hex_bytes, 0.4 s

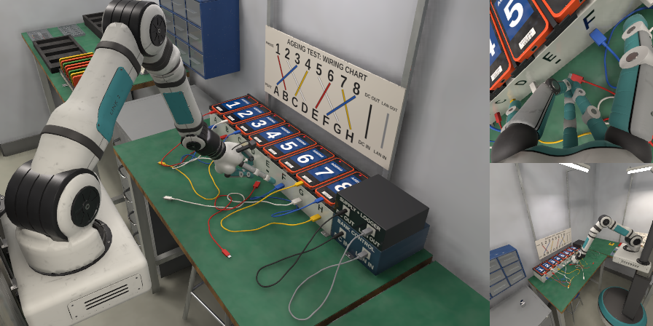R 6 803 1116, 59 74 31, -65 67 -35, 0, tips 0 -8 148, 102 -33 137, 5 3 150, -7 3 150, -102 -33 138. Base. Camera 861, -1 57 82, 100 1 0

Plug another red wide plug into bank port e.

8828268497D47C47D2F3E8007918088817D47A084A8637F379D87D81677C7D5799800800800
